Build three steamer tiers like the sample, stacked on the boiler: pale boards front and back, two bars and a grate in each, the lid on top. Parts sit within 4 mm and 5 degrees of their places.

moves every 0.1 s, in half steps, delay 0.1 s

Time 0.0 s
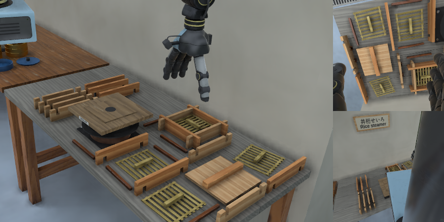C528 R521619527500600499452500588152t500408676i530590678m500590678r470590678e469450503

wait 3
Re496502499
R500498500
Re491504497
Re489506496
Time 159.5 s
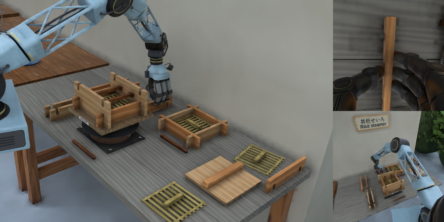C528 R499696656508599491566488425008t500482676i530514678m500514678r470515678e455563575

R500402500e490450475
R498396499
R500394500
R499394504
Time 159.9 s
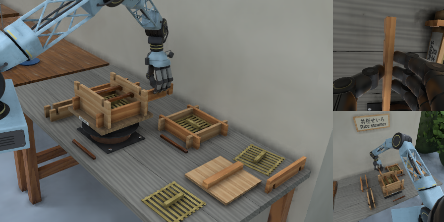C528 R499679656508599491566488425008t500482676i530514678m500514678r470515678e452553570

R498394499
R496394494e482454472
R490394473e481442457
R482394443e473422438
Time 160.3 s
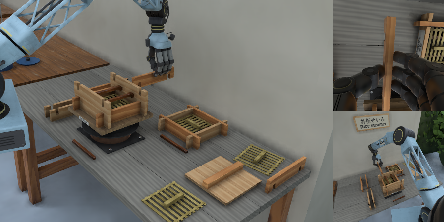C528 R498660656508599491566488425008t500482676i530514678m500514678r470515678e448543565

R472402412e462406416
R465416390
R462440379
R460468373
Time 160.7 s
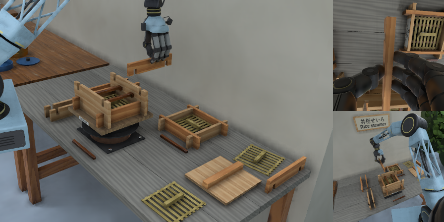C528 R493638640509599492566488425008t500482676i530514678m500514678r470515678e440525550

R459488371
R459498371499500502500e446440417
R461500372e443444421
R459500369e437448427
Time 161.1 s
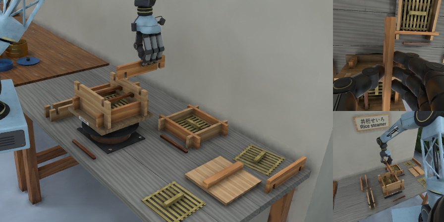C528 R486634617509599492566488425008t500482676i530514678m500514678r470515678e428509532

R459504375497500501500e433454436
R463510383
R470520405
R482524436
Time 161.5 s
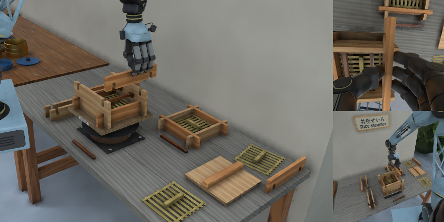C528 R477634592509599492566488426008t500482676i530514678m500514678r470515678e415500518

R490522467
R498512489
R499504497
hold
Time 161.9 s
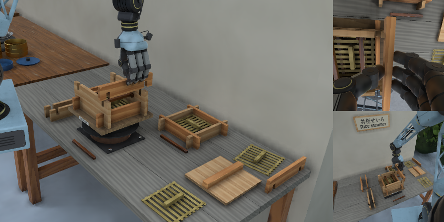C528 R474639580508599491566488426008t500482676i530514678m500514678r470515678e411498516

hold
R493502508
R486506516
R483508519
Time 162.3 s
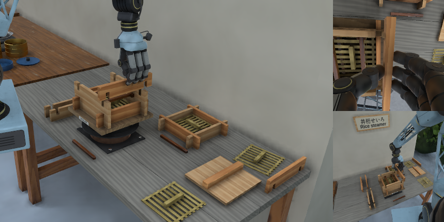C528 R473639580508599491566488426008t500482676i530514678m500514678r470515678e412498516

R486506516
R492506510
R496508505
R500512500
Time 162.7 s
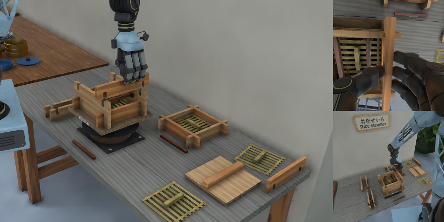C528 R470641584508599491566488426008t500482676i530514678m500514678r470515678e412499518

R501516498
R500522500
R498526499
R498526499
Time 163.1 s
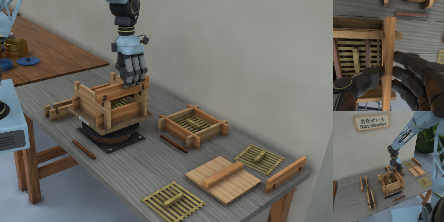C528 R470645584508599491566488426008t500482676i530514678m500514678r470515678e414500519

R501524498
R500520500
R500516500
Re509504499
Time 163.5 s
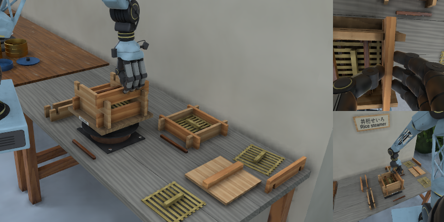C528 R470650584508599491566488426008t500482676i530514678m500514678r470515678e417501521

hold
hold
hold
R500510500500502500500
R500518500
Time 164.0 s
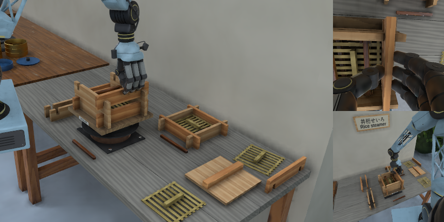C528 R470650584508599491566488426008t500482676i530514678m500514678r470515678e418502520

R499522502
R497518501
R498516499
R500514500
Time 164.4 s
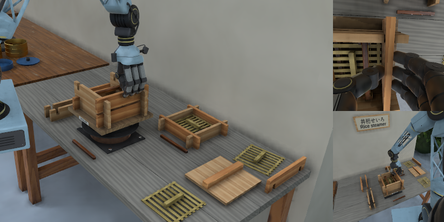C528 R470654584508599491565488425008t500482676i530514678m500514678r470515678e421503522

R500510500
hold
hold
R500500500
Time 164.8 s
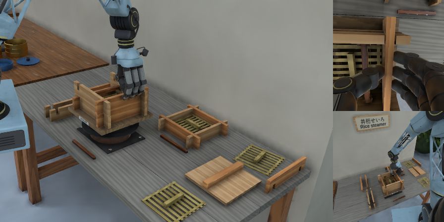C528 R470656584508599491565488425009t500482676i530515678m500515678r470515678e422504523

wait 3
Rt500509497i500496499m500495498r500496499
Rt500501500i500499500m500499500r500499500
Rt500499500i500501500m500501500r500501500
hold
Rt500499500i500501500m500501500r500501500
Ri500501500m500501500r500501500
Rt500496500i500504500m500504500r500504500
Rt500492500i500507500m500508500r500507500
Rm500507500
Rt500496500r500504500
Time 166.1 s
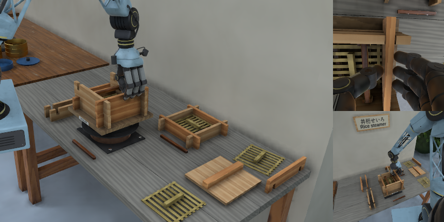C528 R470656584508599491565488425016t500479676i530518678m500518679r470518678e422504523

hold
hold
R500494500
R499480502
R497464516
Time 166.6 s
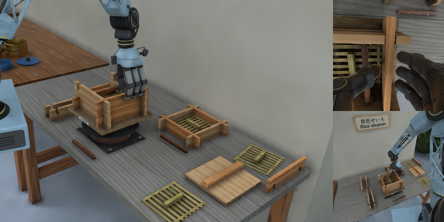C528 R470656584508599491565488425027t500474676i530523678m500524679r470523678e422504523

R493450544
R487454578
R480472610
R476492629e533532563
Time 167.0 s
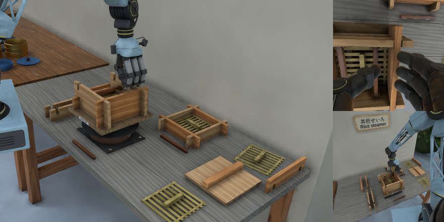C528 R469648590508599491565488425027t500474676i530523678m500524679r470524678e418502524

R474502639e540540573
R474502639e536544578
R472500639
R472500639502498501500
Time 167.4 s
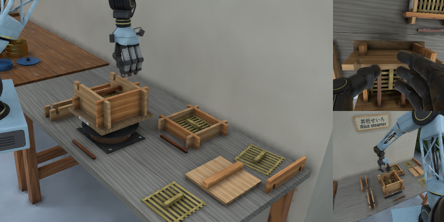C528 R465646616508599490565487425027t500474676i530523678m500524679r470524678e425510539

R474500639
R475508637e517560591
R475524637e517572597
R475548636e515584603
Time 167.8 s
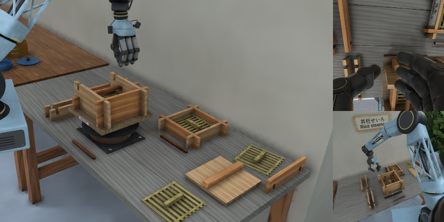C528 R459646648508599490566488426027t500474676i530523678m500524679r470524678e429521557

R476572629e509594607
R478588622e503602605
R480594616e496606601
R480592610e491610597
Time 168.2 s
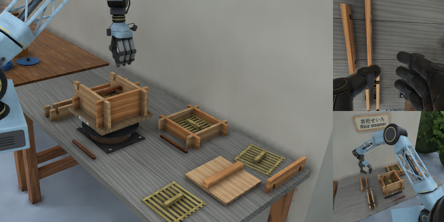C528 R454659675507599490566488426027t500474676i530523678m500524679r470524678e431540579

R482588606
R481584602
R484578594
R489558568
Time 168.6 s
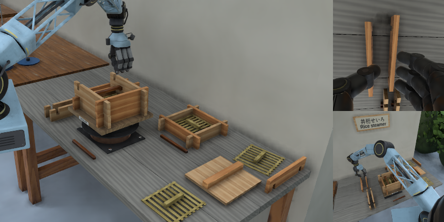C528 R450675695507599490566488426027t500474676i530523678m500524679r470524678e428564599

R495536543
R500512519
hold
hold
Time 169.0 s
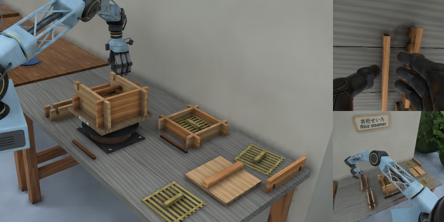C528 R448685708508599491566488426027t500474676i530523678m500524679r470524678e423579607

hold
hold
R486516486
R473532474
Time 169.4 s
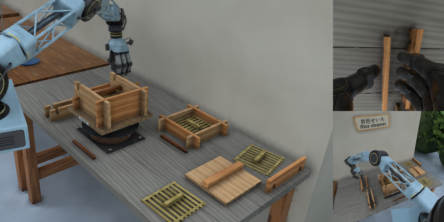C528 R448685708508599491566488426027t500474676i530523678m500524679r470524678e423578607

R468546470e508484490
R475548474e509496493
R486542485
R494528494
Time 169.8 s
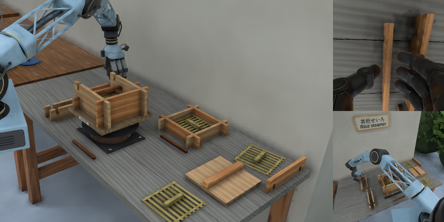C528 R443694703508599492566488426027t500474676i530523678m500524679r470524678e425575605

R498514499
hold
hold
hold
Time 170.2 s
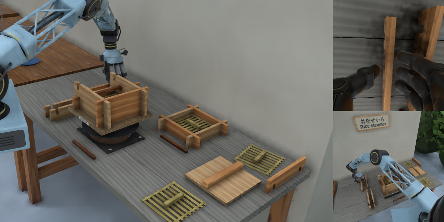C528 R442698702508599491566488426027t500474676i530523678m500524679r470524678e425577606

hold
Rt500503500i500498500m500497500r500498500
Rt500506500i500494500m500494500r500495500
hold
Rt500506500i500494500m500494500r500495500
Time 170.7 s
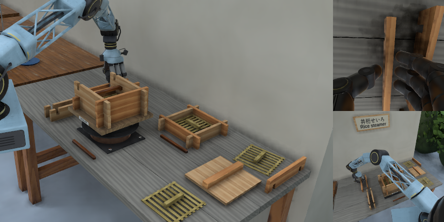C528 R442698702508599491566488426020t500477676i530520678m500521679r470521678e425577606

Rt500506500i500494500m500494500r500495500
Rt500506500i500494500m500494500r500495500
Rt500501500i500494500m500493500r500495500
Rt500502499i500498499m500498499r500499500
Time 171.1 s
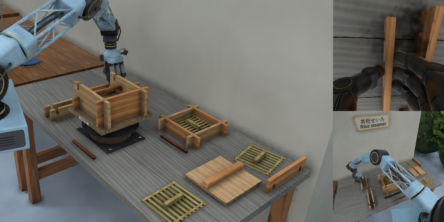C528 R442698702508599492566488426011t500481677i530515679m500515679r470516678e425577606

Rt500508497i500496498m500496498r500498499
Rt500514494i500495497m500495497r500496498
R500498500t500517493i500492497m500492497r500494497
R500486500
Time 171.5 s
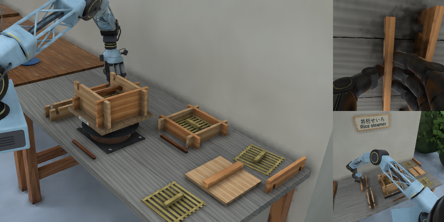C528 R442698702508599491566488426009t500482676i530514678m500515679r470515678e425577606

R501468498t500515494m500492497
R500434487
R499408472r500493498
R502398446e511400445
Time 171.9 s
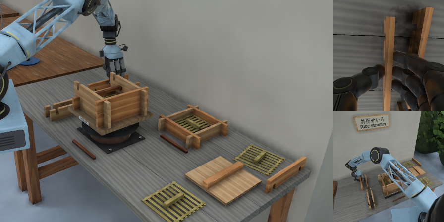C528 R442689701508599492566488426008t500482676i530514678m500514679r470515678e424572604

R503406420e518392430
R504412404e517388417
R503410395
R503408389
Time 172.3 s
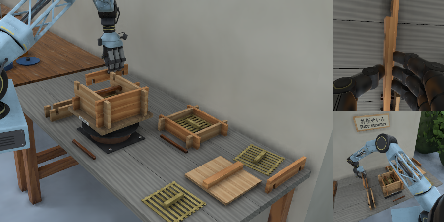C528 R442670684509599493566489425008t500482676i530514678m500514679r470515678e427550590

R505406385
R505404383e490400395
R506404381e486406391
R506406381
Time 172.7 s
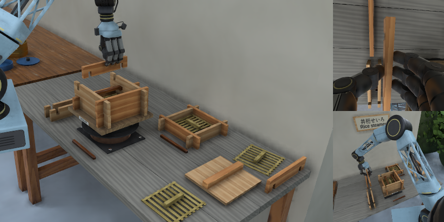C528 R443651661509599493566489426008t500482676i530514678m500514679r470515678e425527570

R506412381
R505430372
R507454365
R507482365e461448408
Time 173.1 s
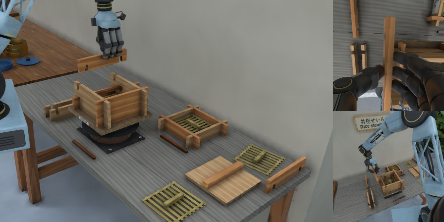C528 R444637639509599493566489426008t500482676i530514678m500514679r470515678e417509547

R506506381
R505524415
R504526453
R502518482
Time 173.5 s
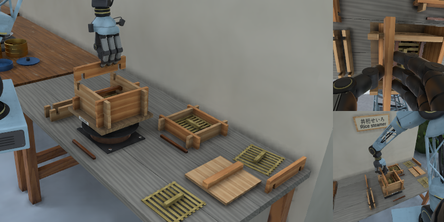C528 R445637614508599492566489425008t500482676i530514678m500514679r470515678e410501532

hold
hold
hold
R493502508
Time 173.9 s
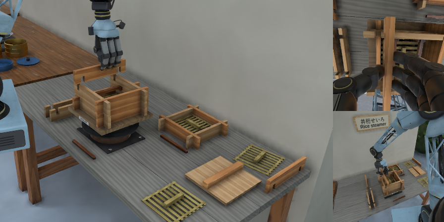C528 R445639613508599491566488426008t500482676i530514678m500514679r470515678e410501532

R486506516500502500500
R483508519498502499500
R486508516498502499500
R490506509
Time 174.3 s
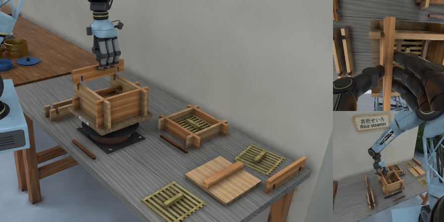C528 R443640616508599491565488425008t500482676i530514678m500514679r470515678e411502534

R497506503
R500510500
R501516498
R500522500
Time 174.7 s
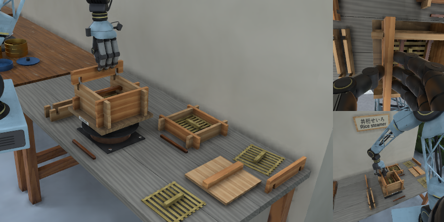C528 R442641617508599490565487425008t500482676i530514678m500514679r470515678e411502536

R500526500
R501526498
R501524498
R500520500
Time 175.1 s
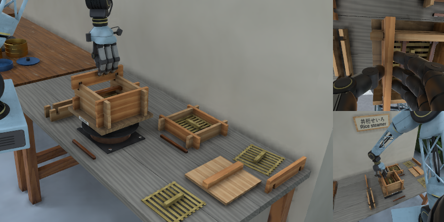C528 R442647617508599490565487425008t500482676i530514678m500514679r470515678e413504538

R500516500e513508505
hold
hold
hold
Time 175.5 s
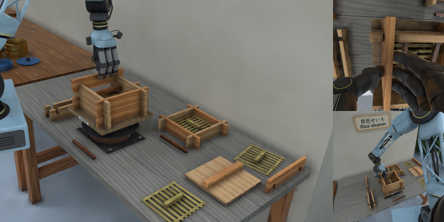C528 R442650617508599490565487425008t500482676i530514678m500514679r470515678e416505539

hold
R500508500
R500518500
R500524500
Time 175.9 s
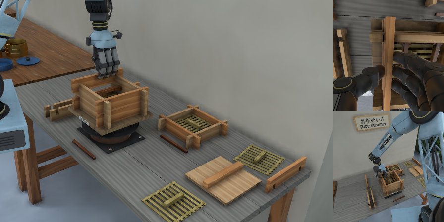C528 R442651617508599491565487425008t500482676i530514678m500514679r470515678e416505539

R500524500
R498518499
R501512498500502500500
R501506498
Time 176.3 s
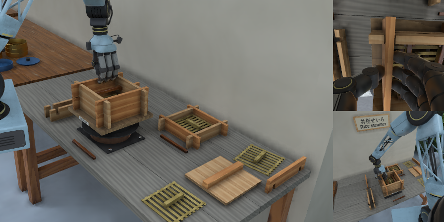C528 R442655617508599490565487425008t500482676i530514678m500514679r470515678e418507542

hold
Rt500514495r500492497
hold
Rt500511496i500495498m500494497r500494497
Rt500504498i500498499m500498499r500498499
Rt500499500i500501500m500501500r500501500
hold
Rt500499500i500501500m500501500r500501500
Rt500499500i500501500m500501500r500501500
Rt500497500i500503500m500503500r500503500
Rt500493500i500507500m500507500r500506500
